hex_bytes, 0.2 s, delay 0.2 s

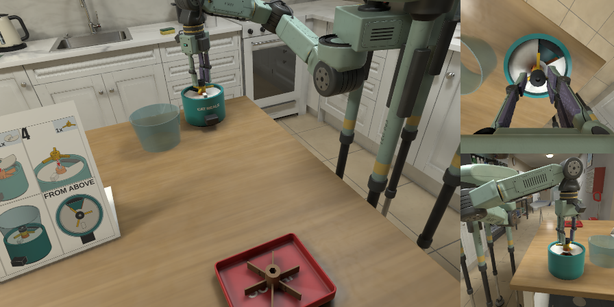R -127 332 953, 0 100 0, 63 0 77, 37. Base. Camera 481, -4 56 83, 100 7 0

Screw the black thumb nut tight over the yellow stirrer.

8008008008008002B4B0A800800800
